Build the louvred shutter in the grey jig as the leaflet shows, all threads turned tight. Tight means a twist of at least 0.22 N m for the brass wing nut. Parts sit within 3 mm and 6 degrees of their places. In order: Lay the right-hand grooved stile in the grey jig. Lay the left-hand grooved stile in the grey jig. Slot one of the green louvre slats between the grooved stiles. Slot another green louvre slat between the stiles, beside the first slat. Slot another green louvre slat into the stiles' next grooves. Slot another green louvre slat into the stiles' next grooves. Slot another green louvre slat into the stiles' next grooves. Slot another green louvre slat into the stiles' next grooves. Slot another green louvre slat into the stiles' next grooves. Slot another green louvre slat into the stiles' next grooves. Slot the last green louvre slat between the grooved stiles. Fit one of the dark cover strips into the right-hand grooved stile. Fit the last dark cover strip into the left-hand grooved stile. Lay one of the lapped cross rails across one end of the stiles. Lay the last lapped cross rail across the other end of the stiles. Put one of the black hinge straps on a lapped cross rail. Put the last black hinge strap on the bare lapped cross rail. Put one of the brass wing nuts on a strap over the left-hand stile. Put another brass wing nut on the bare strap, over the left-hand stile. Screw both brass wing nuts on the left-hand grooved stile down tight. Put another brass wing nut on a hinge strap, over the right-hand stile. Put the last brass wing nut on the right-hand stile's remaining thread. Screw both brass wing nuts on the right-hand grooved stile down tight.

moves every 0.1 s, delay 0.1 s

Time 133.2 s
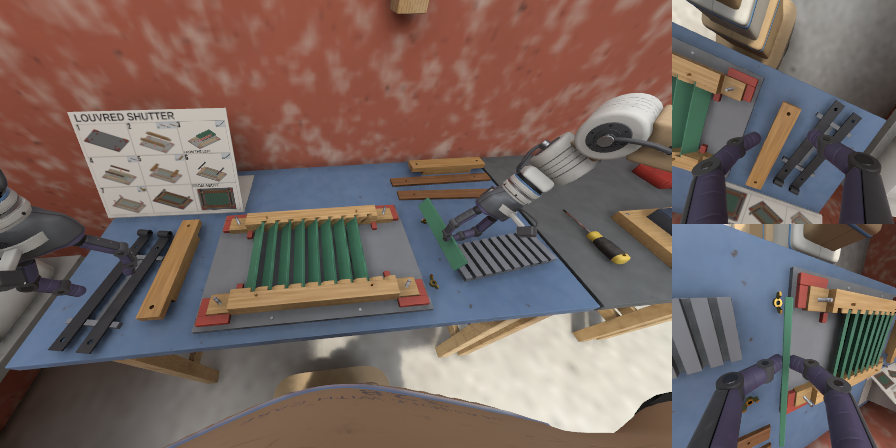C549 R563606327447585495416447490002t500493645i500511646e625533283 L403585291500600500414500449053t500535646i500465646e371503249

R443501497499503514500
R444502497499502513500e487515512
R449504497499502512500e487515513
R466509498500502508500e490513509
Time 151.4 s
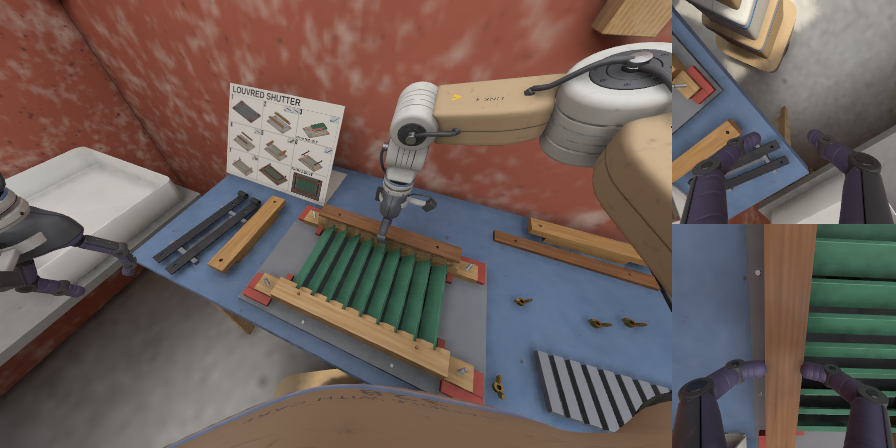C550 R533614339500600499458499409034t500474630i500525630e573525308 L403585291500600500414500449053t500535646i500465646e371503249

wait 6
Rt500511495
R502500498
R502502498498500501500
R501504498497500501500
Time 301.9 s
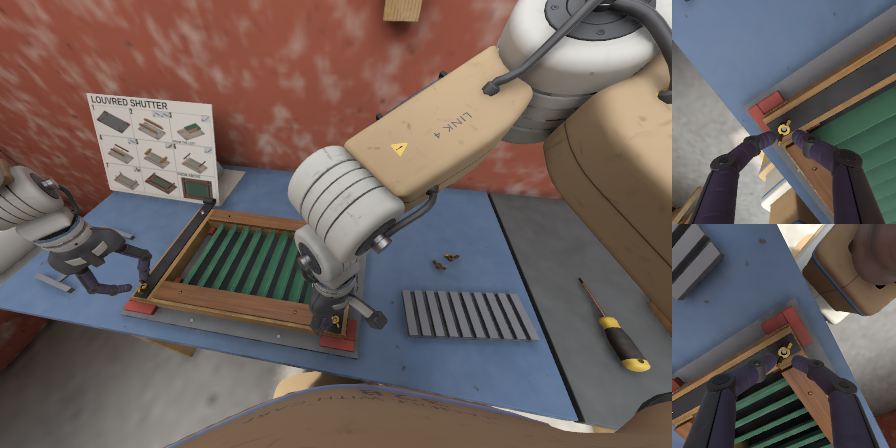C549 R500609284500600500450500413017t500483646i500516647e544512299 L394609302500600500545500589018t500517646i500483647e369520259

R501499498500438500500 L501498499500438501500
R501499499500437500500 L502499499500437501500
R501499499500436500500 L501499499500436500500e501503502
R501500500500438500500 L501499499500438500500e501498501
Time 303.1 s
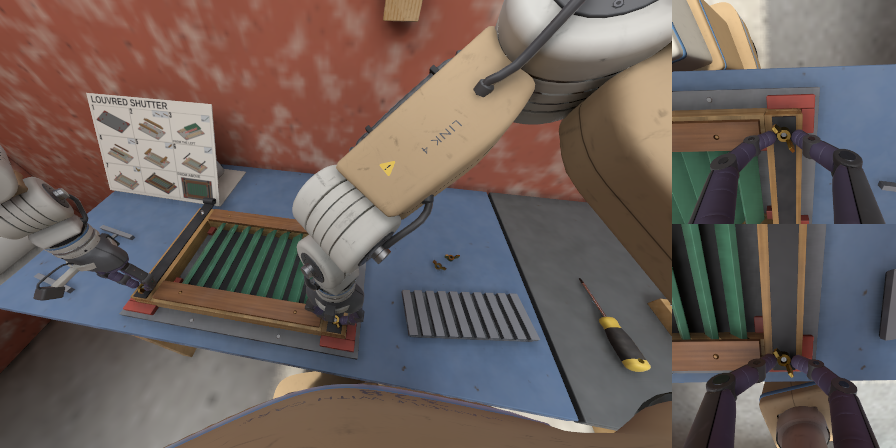C549 R500613284500600500598499478017t500483646i500516647e540507295 L394613302500600500401500516018t500517646i500483647e369525259

R501499499500525500500 L501498499500524500500
R501499499501548500500 L501498499500547500500e503495503
R501499499501560501500 L502498499500561500500
R501499499500563501500 L501498499501564500500
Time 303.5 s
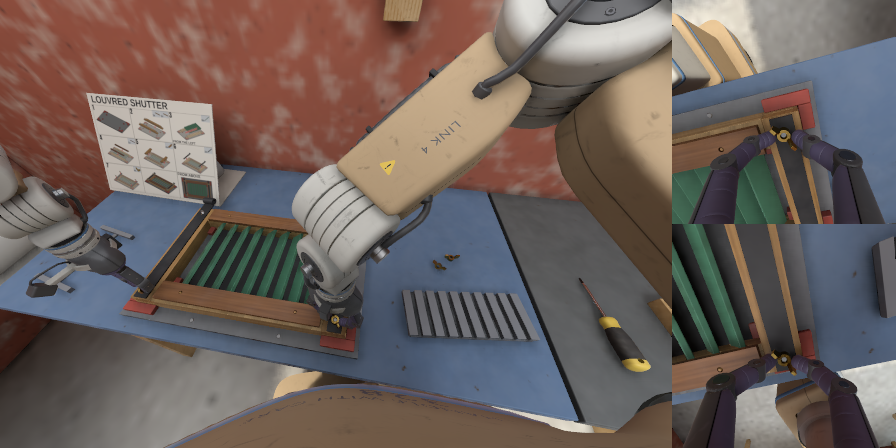C549 R500613284501600500585499448017t500483646i500516647e541508296 L394613302501600500411501547018t500517646i500483647e369524260

R501499499500563500500t500499500e503510506 L501499499501563500500
R501499499500563500500 L501499499500562500500
R501499499500563500500 L501498499500563500500e504492503
R501499499500562500500 L501498499500562500500
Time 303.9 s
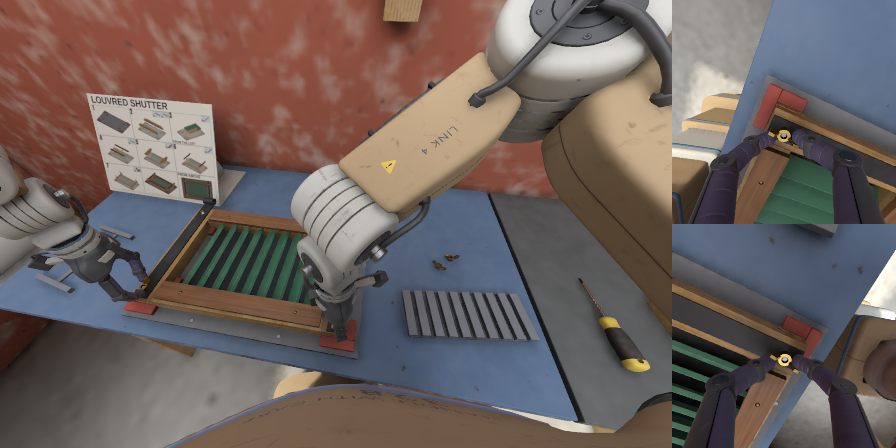C549 R500613284500600500501500400018t500482646i500517647e543514300 L394613302500600500492501600018t500518646i500483647e370521260

R501499499500562500500t500501500e501508503 L501498499501562500500
R501499499500563500500 L501499499501562500500
R500499499500563500500 L501499499500563500500
R501499499500563500500t500501499 L501498499500563500500e500502501
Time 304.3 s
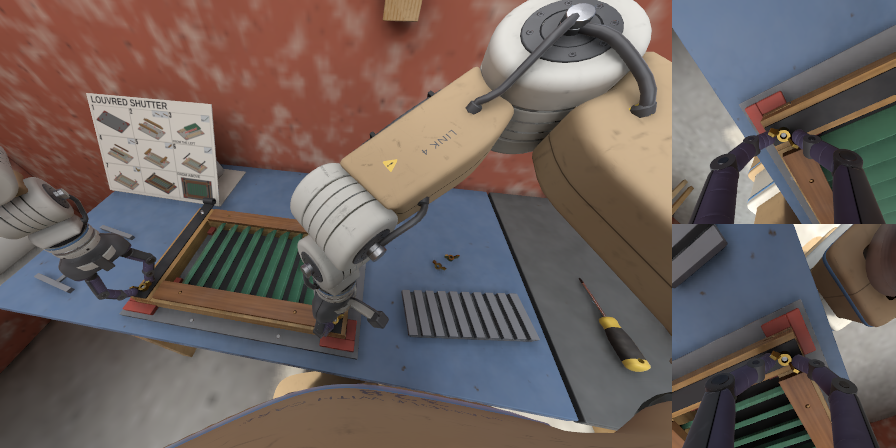C549 R500613284500600500431500428018t500482646i500517647e544516301 L394613302500600500564500577018t500518646i500483647e370520260

R501499499500563500500i500500499 L501498499500562500500t500499500
R501499499500562500500e502507503 L501499499500562500500
R501499499500562500500e500499500 L501498499500562500500
R501499499501559500500 L501498499500559500500i500501499
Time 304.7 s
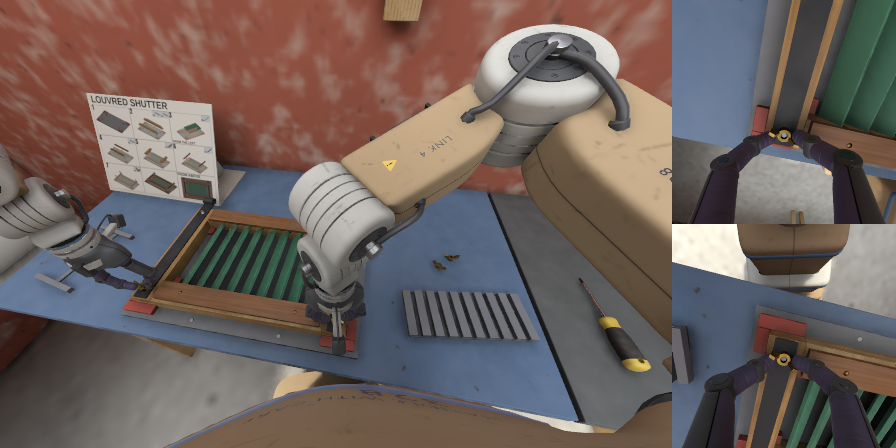C549 R500613284500600499402500519019t500482646i500517646e544521302 L394613302500600500599500488018t500518646i500483647e371519260

R501496499501539500500t500503499i500497499 L501496499500539500500
R501494499500511500500t500506498i500492497 L501493499500512500500
R501492499500478500500t500505499i500492498e500489497 L501491499500478500500
R501491499500453500500t500503499i500495499e499484495 L501490499500452500500t500498499i500502500
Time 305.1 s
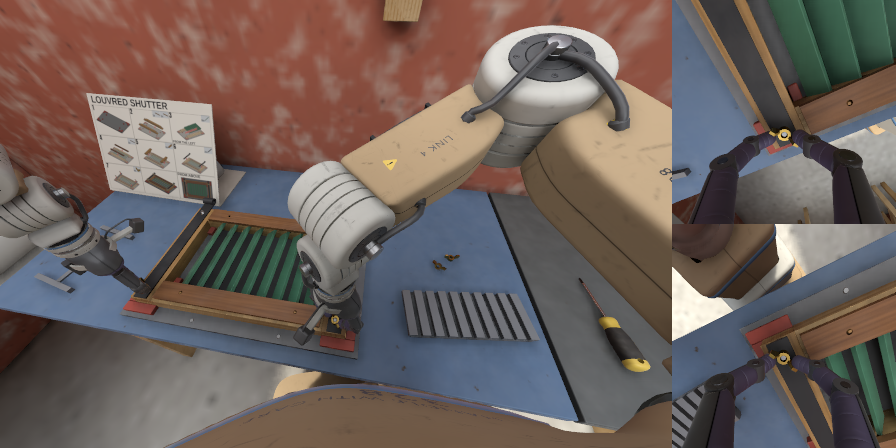C549 R500612284500600500419500558017t500483645i500516646e544521302 L394612302500600500585500447018t500518646i500483646e371518260

R501490499500441500500t500502500i500497500e500484495 L501491499500440500500t500499499i500501500
R501491499500438500500t500496501i500506502e502487497 L502492498500438500500i500500501
R502495499500437500500i500506502e501493498 L502494499500438500500t500501500
R502498499500437500500 L501496499500438501500
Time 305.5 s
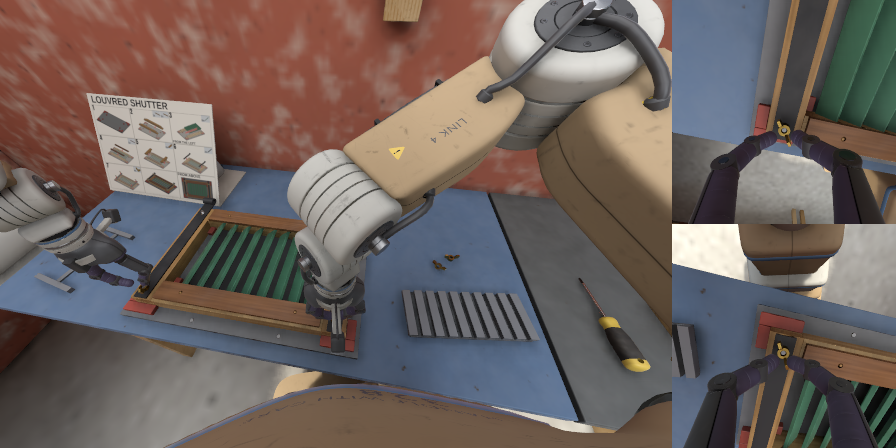C549 R500609284500600500401500487009t500486645i500512645e544514300 L394609302500600500598500520016t500516645i500484646e370519259

R501499499500438500500 L501498499500438501500e501501502
R501499499500437500500 L501499499500437500500
R501499499500436500500 L501499499500436500500
R501499499500438500500e497490494 L501499498500438500500e500503502
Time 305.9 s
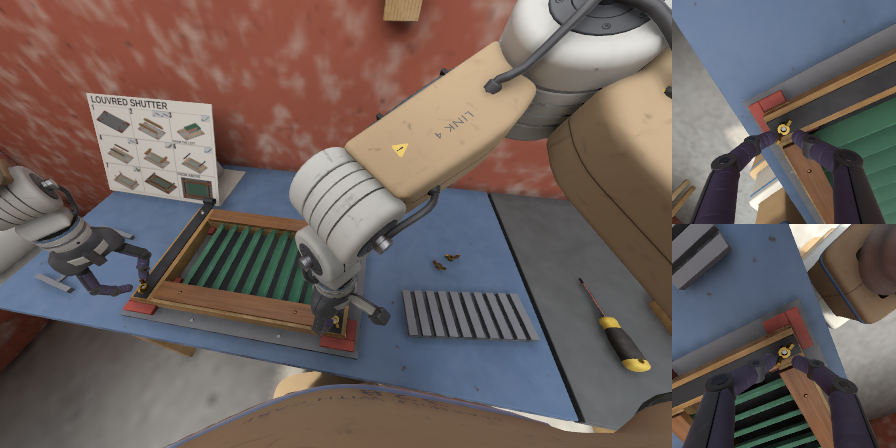C549 R500609284500600500458500409018t500483646i500517646e544511299 L394609302500600500536500593017t500517646i500483647e369520259

R501498499500438500500 L501498499500438501500
R501498499500438500500 L501498499500438501500
R501499499500438500500 L501499499500438500500
R501501499500437500500e495492493 L502501499500437500500e499504503
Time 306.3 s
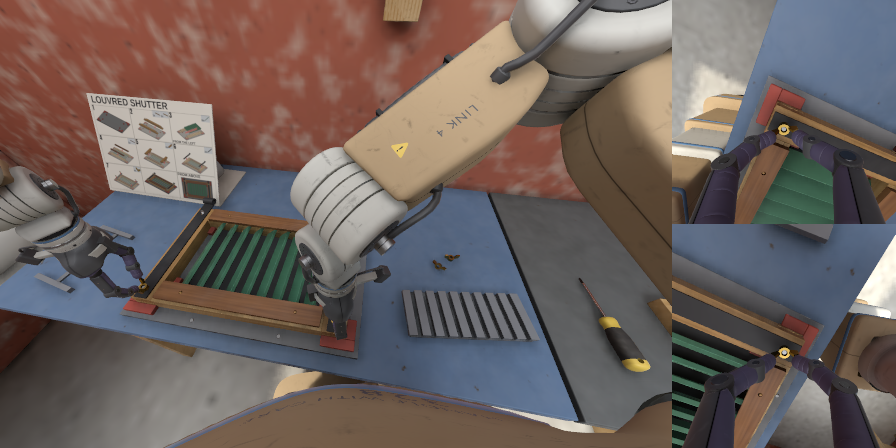C549 R500609284500600500533500406018t500483646i500517646e543507297 L394609302500600500461500592017t500517646i500483647e369521259

R501508499500438500500 L501507499500437500500
R502514499500442500500 L501513499500442500500
R502511499500463500500 L501510499500463500500
R501503499500485501500 L501503499500485500500
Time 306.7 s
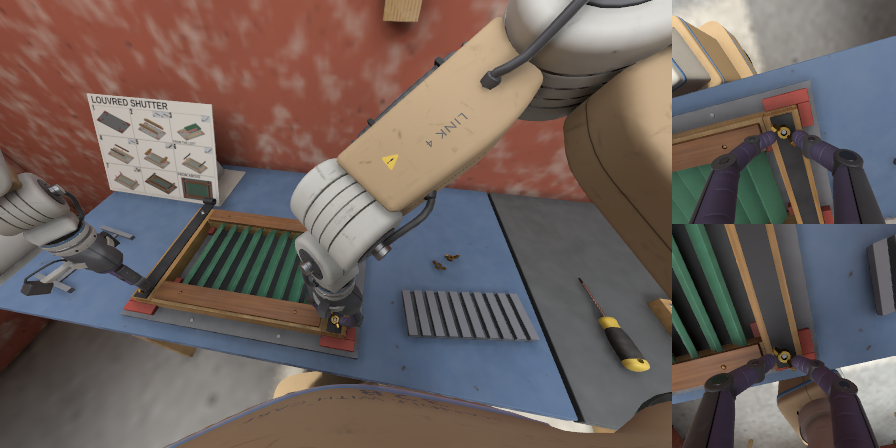C549 R500613284501600500596499472018t500483646i500517646e540507295 L394613302500600500402500522017t500517646i500483647e369525260

R501499499e502504503 L502498499500497500500
hold
hold
R501499499501525500500 L501499499500525500500
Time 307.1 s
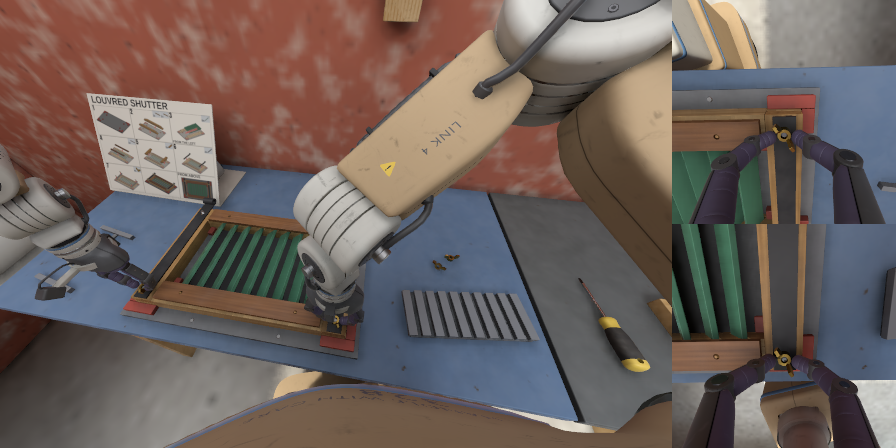C549 R500613284500600500597500477018t500483646i500517646e540507296 L394613302500600500401500516017t500517646i500483647e369525260

R501499499500549500500 L501499499500550500500e502495502
R501499499500561500500 L501498499500562500500
R501499499500563500500 L501498499501563500500
R501499499500562500500e502510505 L501498499501562500500
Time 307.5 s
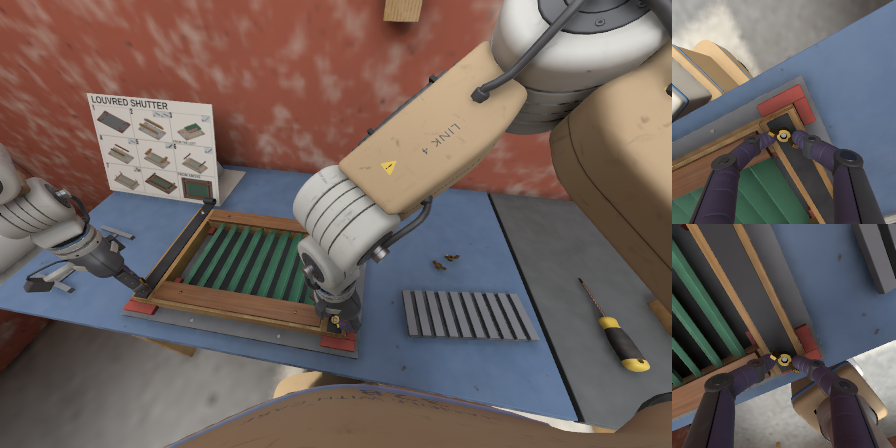C549 R500613284500600500564500423018t500482646i500517647e542511298 L394613302500600500432500573018t500518646i500483647e369524260

R501499499500564500500 L501498499500564500500i500500499
R501499499500563500500i500499500 L501498499500563500500e503493502
R501499499500563500500 L501499499500563500500
R501499499500562500500t500501501 L501498499500563500500t500499501
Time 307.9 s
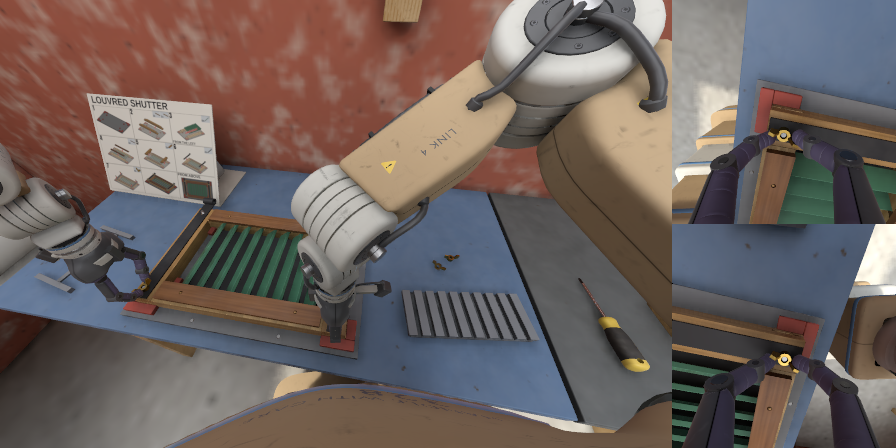C549 R500613284500600500479500402019t500482646i500518647e543516300 L394613302500600500514500599019t500518646i500482647e370521260

R501499499500562500500e501508503 L501498499500562500500i500501500
R501499499500562500500 L501498499500562500500t500498499i500504499
R501499499501563500500t500501500 L501499499500563500500t500496498i500507498
R501499499500563500500 L501499499500563500500t500497498i500505498
